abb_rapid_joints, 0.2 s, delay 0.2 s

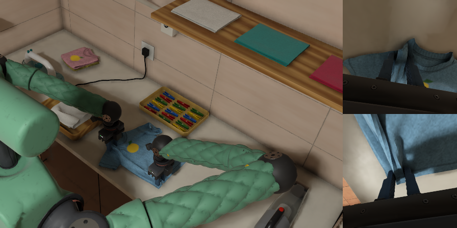R joints 98 31 -124 118 -99 60 -2, 614 -64 14, 0 0 -100, 100 -1 0, 21. L joints 72 54 -94 121 70 -80 -21, 618 213 14, 1 0 -100, 100 0 1, 25. Torso joints 785. Base. Camera -229 -648 1340, 61 41 -68, 62 -78 8
T_ROB_R: MoveAbsJ [97.9,30.9,-124.2,118.1,-99.4,60.4,-1.7], vmax, fine, tool0;
T_ROB_R: g_MoveTo 20.5;
T_ROB_L: MoveAbsJ [72.2,53.9,-93.8,121.3,70.5,-79.8,-20.7], vmax, fine, tool0;
T_ROB_L: g_MoveTo 25.1;
Set_torso [784.7];
Set_base [0.0,0.0,0.0];

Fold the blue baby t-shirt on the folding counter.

T_ROB_R: MoveAbsJ [97.7,31.1,-124.1,118.0,-99.4,60.0,-2.0], vmax, fine, tool0;
T_ROB_R: g_MoveTo 10.5;
T_ROB_L: MoveAbsJ [72.0,54.0,-93.9,121.3,70.4,-79.6,-20.7], vmax, fine, tool0;
T_ROB_L: g_MoveTo 10.8;
